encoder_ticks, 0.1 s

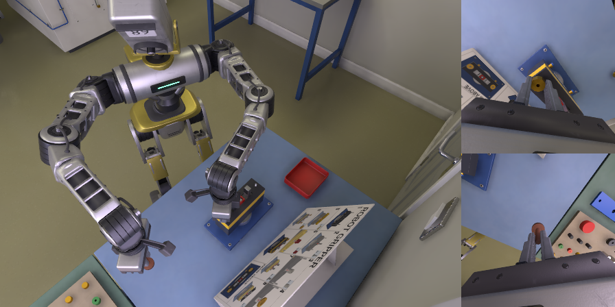R joints 112 24 -114 48 -66 93 -43, 588 -245 193, 0 0 -100, 90 -44 0, 11. L joints 97 1 -91 52 -83 94 -70, 541 -5 134, 0 0 -100, -85 52 0, 26. Torso joints 370. Base. Camera 887 -154 965, -52 26 -81, 44 90 0
3321,2322,749,2595,1300,3102,1556,11,3157,2058,1009,2639,1100,3114,1248,26,370,0,0,2048

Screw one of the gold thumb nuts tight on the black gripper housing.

3321,2322,749,2595,1300,3103,1556,6,3152,2058,1018,2639,1090,3119,907,14,370,0,0,2048
